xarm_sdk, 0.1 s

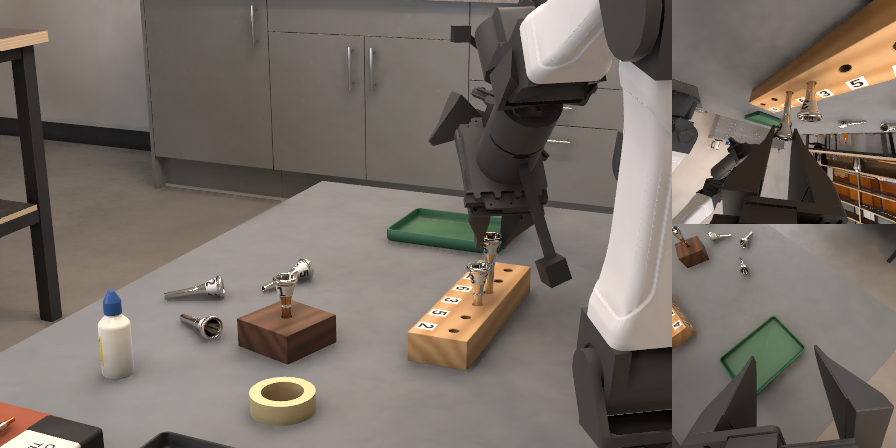R 324 -346 108, 50 46 -73, 73 -68 7, 75. L 222 -26 89, 31 -65 -69, 91 41 2, 24. Camera 61 1020 444, 28 -91 -30, -96 -29 -2
right.set_servo_cartesian([324.1, -345.8, 108.5, 174.2, -42.7, 51.1])
right.set_gripper_position(850)
left.set_servo_cartesian([221.7, -26.5, 89.2, 178.7, 46.2, 113.4])
left.set_gripper_position(270)

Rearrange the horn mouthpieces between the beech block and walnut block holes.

right.set_servo_cartesian([324.1, -345.7, 108.4, 174.2, -42.7, 51.1])
left.set_servo_cartesian([222.0, -27.0, 85.3, 178.8, 45.7, 113.5])
left.set_gripper_position(156)
